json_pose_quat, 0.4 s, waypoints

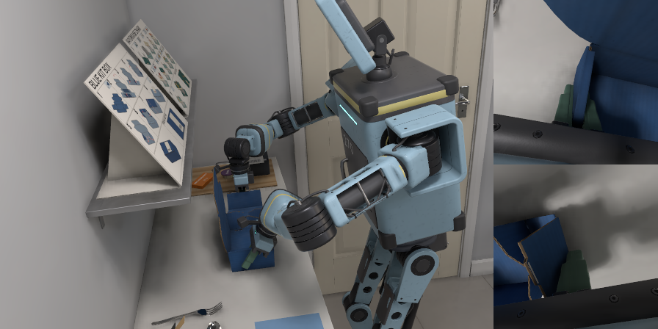R 428 -201 926, 1 10 -99, -3 -99 -10, 0. L 451 101 897, 56 -1 -83, -2 -100 0, 9. Base. Camera 456 1231 1759, -3 -90 -43, -99 9 -11
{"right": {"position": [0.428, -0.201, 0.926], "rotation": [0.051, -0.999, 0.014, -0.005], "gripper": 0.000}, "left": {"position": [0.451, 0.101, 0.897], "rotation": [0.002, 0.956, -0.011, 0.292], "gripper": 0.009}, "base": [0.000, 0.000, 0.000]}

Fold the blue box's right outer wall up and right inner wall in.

{"right": {"position": [0.427, -0.159, 0.954], "rotation": [0.000, -1.000, 0.012, -0.019]}, "left": {"position": [0.452, 0.101, 0.891], "rotation": [0.003, 0.954, -0.009, 0.299], "gripper": 0.007}}
